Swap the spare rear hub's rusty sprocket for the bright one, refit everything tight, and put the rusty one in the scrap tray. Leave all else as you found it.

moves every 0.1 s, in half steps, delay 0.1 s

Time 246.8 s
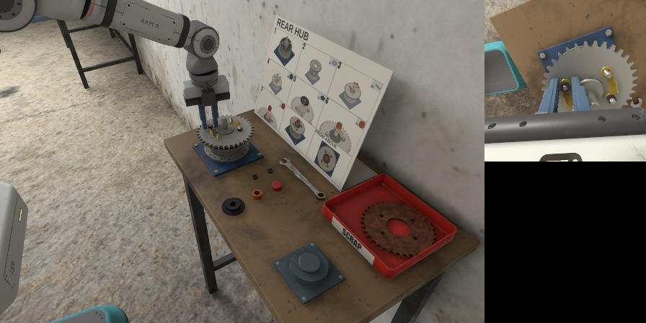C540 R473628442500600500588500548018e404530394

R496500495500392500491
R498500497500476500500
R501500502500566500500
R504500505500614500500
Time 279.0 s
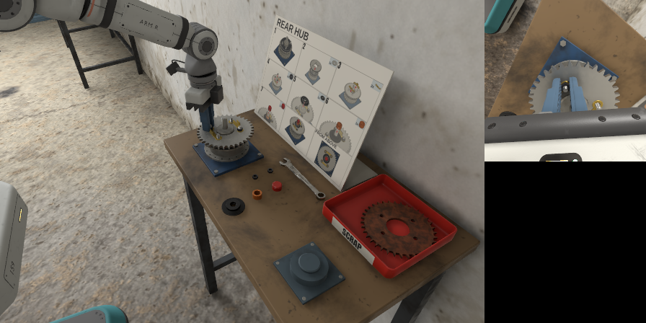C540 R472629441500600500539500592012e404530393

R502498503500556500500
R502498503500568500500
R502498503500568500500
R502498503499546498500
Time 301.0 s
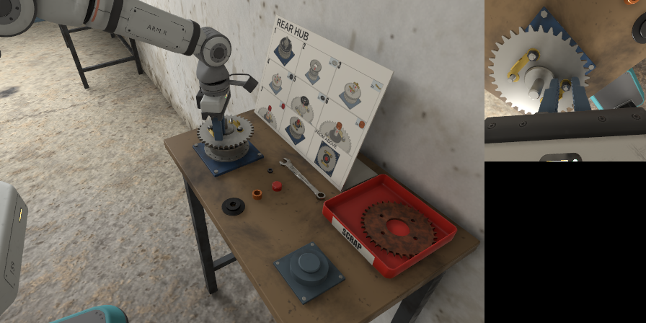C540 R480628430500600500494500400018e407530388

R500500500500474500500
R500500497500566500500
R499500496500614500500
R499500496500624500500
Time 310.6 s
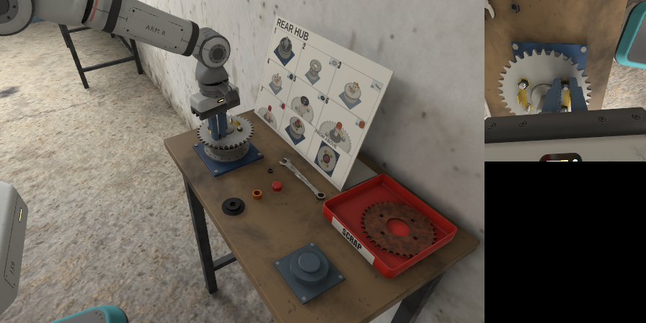C540 R479628429500600500414500449012e407529388

hold
R500498500500504500500
hold
hold
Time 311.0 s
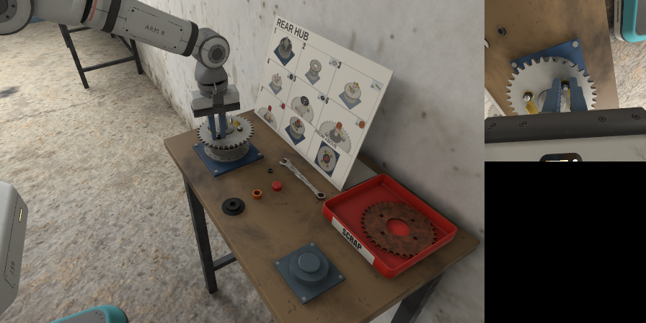C540 R479628429500600500404500473012e407529387

R500498500500496500510
R500498500500496500506
R500500500500496500500
R499504498
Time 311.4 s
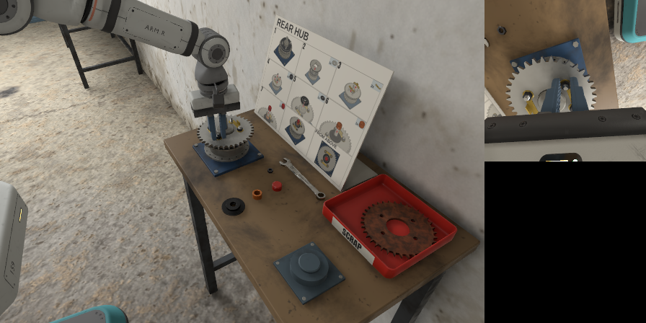C540 R479628429500600500404500472019e407529387

R499506498500496500500
R500504500500494500482
R500502500500498500500
R500500500500504500500
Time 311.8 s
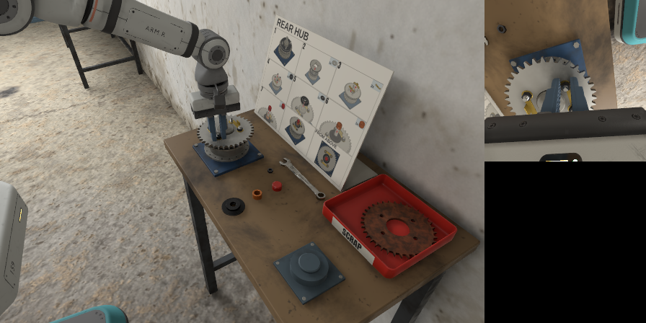C540 R479629429500600500405500469013e407529388

hold
R500500500500506500500
R499500498500522500500
R497500500500542500500
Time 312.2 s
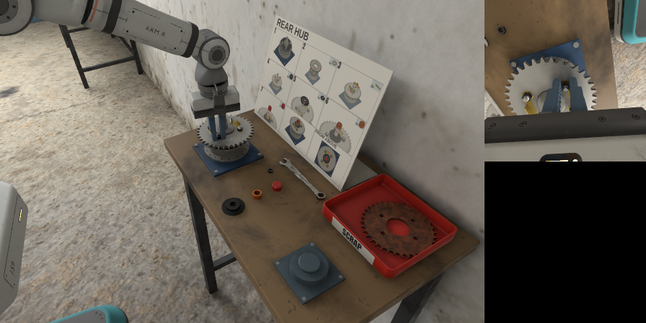C540 R479629429500600500404500473012e407529388

R497500500500554500500
R497500500500556500500
R497500500500556500500
R497500500500552500500
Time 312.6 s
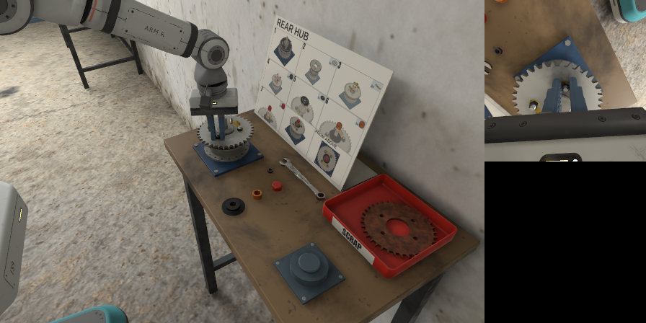C540 R479629429500600500400500505012e407529387

R497500500500534500500
hold
hold
hold
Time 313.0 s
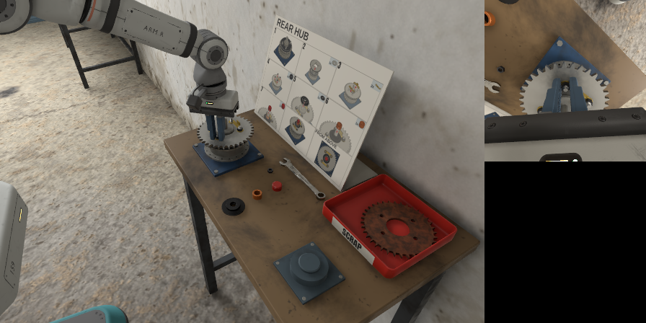C540 R479629429501600500404500528012e406529387

R500500500498500501510
R500496500498494501507
R502480499500490500500
R505464496502480499508
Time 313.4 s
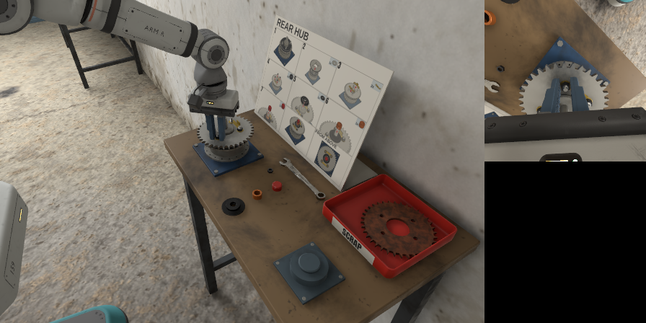C540 R479628429500600499403500526019e406529388

R514466495501450502500
R524480492501418502500
R528492491500402500500
R527494490500400500500
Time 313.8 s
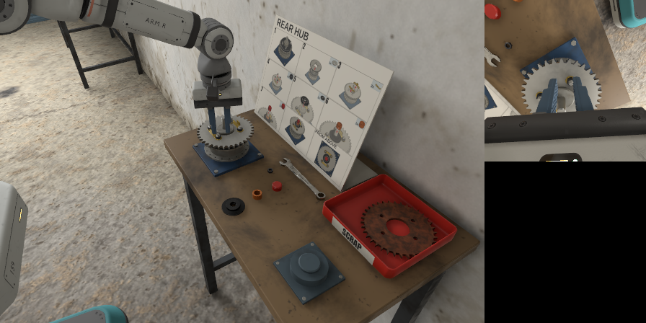C540 R483622428500600500403500475023e407529386

R524496489500400500500
R527498490500398500500
R527500490502398499500
R526500491500398500500
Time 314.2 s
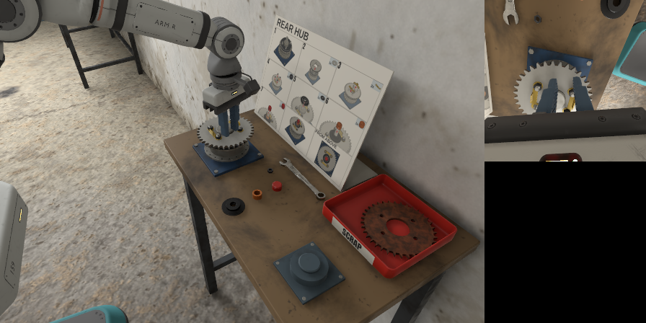C540 R488622426500600500445500417023e411532386

R526502491500398500500
R526502491500398500500
R527504490500398500500
R527504490500398500500
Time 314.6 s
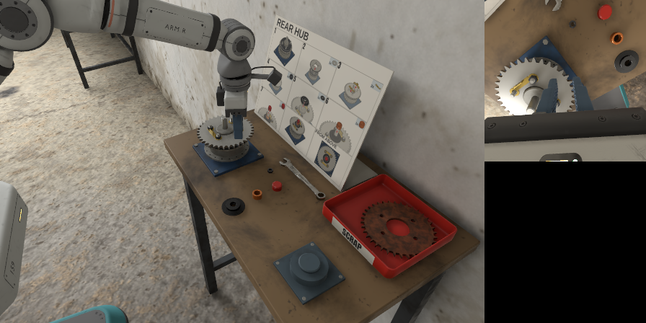C540 R493622424500600500505500400023e413535385

R526508491500398500500
R526508491500400500500
R527508490500400500500
R529512489500398500500
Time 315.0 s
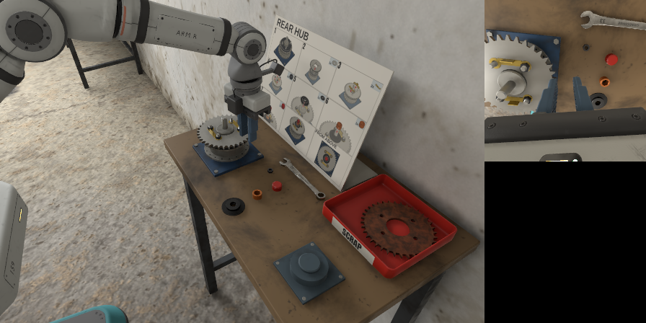C540 R500624422500600500577500436023e418540385

R529514489503398500500
R529516489503398500500
R532522489500398500500
R533530488499402498500
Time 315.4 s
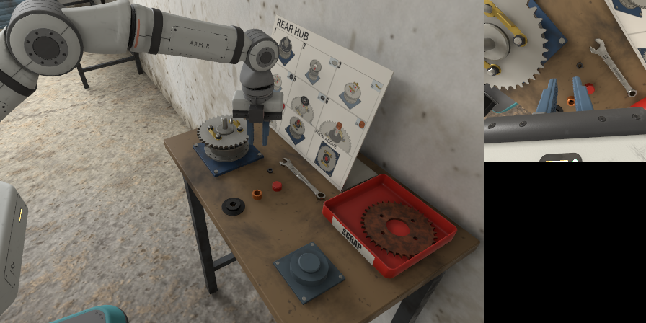C540 R506628419500600500600500504023e423547385

R533544488500416500500
R532552489502434499500
R521552492502462499500
R509542496
